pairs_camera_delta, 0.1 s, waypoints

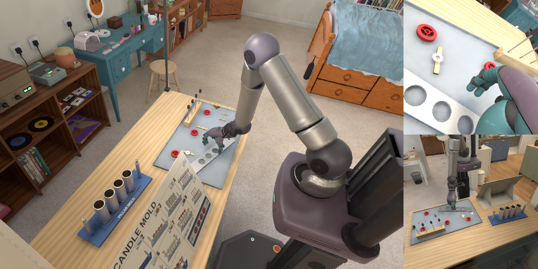R 53 60 1140, -7 72 69, -74 -51 44, 70, tips 15 5 124, 24 89 125, 7 90 125, -10 40 66, -21 40 60. Base. Camera 891, 8 -71 -70

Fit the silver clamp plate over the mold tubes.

position x=-2 y=+28 z=+27 rotation rx=+0.2 ry=-0.6 rz=-0.3 grip=+1 thumb thumb_x=+0 thumb_y=+0 thumb_z=+0 index index_x=+0 index_y=+0 index_z=+0 middle middle_x=+0 middle_y=+0 middle_z=+0 ring ring_x=+0 ring_y=+0 ring_z=+0 little little_x=+0 little_y=+0 little_z=+0 | base forward=+0 left=+1 turn_left=+0.1
